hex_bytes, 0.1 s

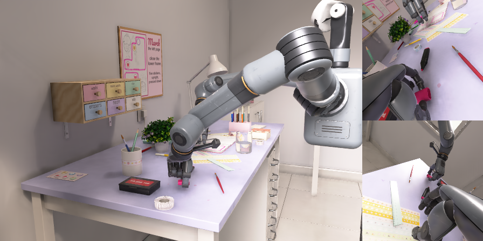R 87 289 1205, 0 100 -3, -29 -3 -96, 38, tips 17 19 124, 26 74 125, 6 74 125, -13 40 66. L -1 366 908, 0 100 0, 27 0 -96, 9, tips 17 -28 107, 25 -62 109, 6 -44 68, -13 -40 60. Base. Camera 376, 0 17 98, 100 2 0

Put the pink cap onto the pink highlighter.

80080080080080080099A8008008008008008008008008008008008008017F67DC8007FF7AAFFF8008008008008008008008007F48007F97F4800800800
